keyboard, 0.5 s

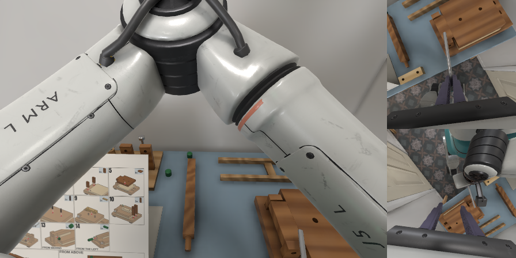R 295 203 52, 0 100 0, -69 0 72, 56. L 180 398 56, 2 97 25, 94 6 -32, 9. Base. Camera 532, 0 56 83, 100 0 0

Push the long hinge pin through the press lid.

L> d37 f47 s26 k6 q14 l18 x9
